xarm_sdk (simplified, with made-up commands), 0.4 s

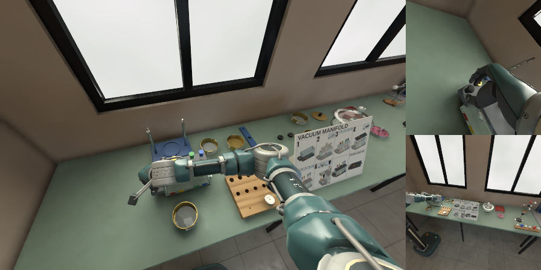R 452 129 106, 0 2 -100, 77 64 1, 29, tips 15 24 124, 24 69 125, 6 69 125, -10 41 61, -22 40 55. Base. Head -12 46. Camera 133 -19 702, 68 -14 -72, -21 -98 0
arm.set_servo_cartesian([452.0, 128.6, 106.1, 179.4, -1.1, 129.6])
arm.set_gripper_position(259)
arm.move_thumb(15.2, 24.4, 124.0)
arm.move_index(23.7, 68.6, 125.2)
arm.move_middle(6.2, 68.7, 124.9)
arm.move_ring(-9.9, 41.2, 61.3)
arm.move_little(-21.7, 39.6, 55.4)
base.move(0.0, 0.0, 0.0)
head.move(-12.0, 45.9)

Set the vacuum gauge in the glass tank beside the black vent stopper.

arm.set_servo_cartesian([452.9, 119.7, 189.8, 179.4, -1.3, 128.8])
arm.set_gripper_position(283)
arm.move_thumb(15.2, 23.3, 124.0)
arm.move_index(23.7, 69.3, 125.1)
arm.move_middle(6.2, 70.9, 124.9)
arm.move_ring(-9.8, 39.8, 64.8)
arm.move_little(-21.5, 39.1, 59.1)
base.move(-0.1, 0.0, 0.0)
